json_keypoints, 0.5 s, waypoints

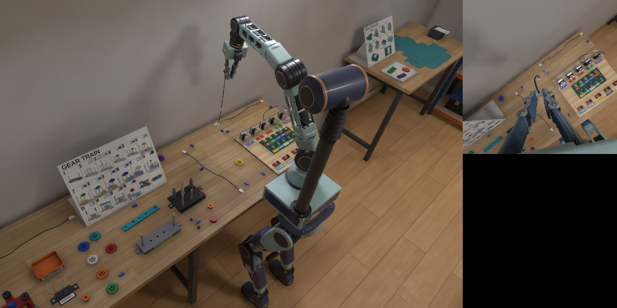R 581 -30 448, 19 -6 -98, -36 -93 -1, 16. Base. Camera -468 1003 1384, 48 -52 -71, -66 -75 9
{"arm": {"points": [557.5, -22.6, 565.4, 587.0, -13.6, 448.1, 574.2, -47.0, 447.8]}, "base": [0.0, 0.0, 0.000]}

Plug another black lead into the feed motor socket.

{"arm": {"points": [557.6, -23.0, 565.6, 584.2, -21.2, 448.2, 577.1, -39.9, 448.0]}, "base": [0.1, -0.1, 0.000]}
